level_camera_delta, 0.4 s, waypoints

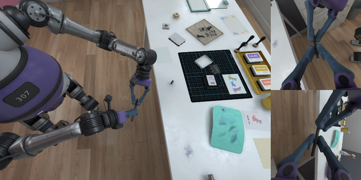R -6 595 166, 67 64 38, 73 -67 -17, 7. L 8 585 213, -18 68 -71, -97 0 25, 6. Camera 706, 0 91 42, 100 0 0

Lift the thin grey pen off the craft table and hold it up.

R500500500500500500493 L500500500500500500516
